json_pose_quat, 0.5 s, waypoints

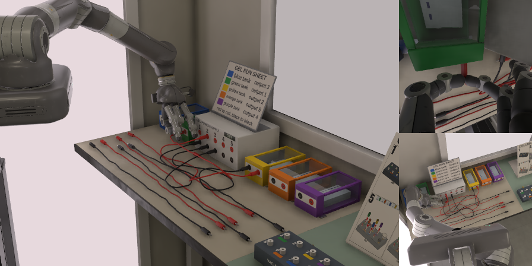R 475 460 821, 9 -33 -94, 33 -88 34, 0, tips 0 -13 158, 30 95 176, 0 8 160, -30 95 176. Base. Camera 293 -1493 1590, 13 92 -36, 99 -14 -1
{"arm": {"position": [0.475, 0.460, 0.821], "rotation": [0.172, 0.970, 0.173, 0.015], "gripper": 0.000, "thumb": [0.000, -0.013, 0.158], "index": [0.030, 0.095, 0.176], "middle": [0.000, 0.008, 0.160], "ring": [-0.030, 0.095, 0.176]}, "base": [0.000, 0.000, 0.000]}

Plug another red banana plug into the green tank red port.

{"arm": {"position": [0.474, 0.459, 0.821], "thumb": [0.000, -0.008, 0.155], "index": [0.030, 0.096, 0.176], "middle": [0.000, 0.000, 0.155]}}
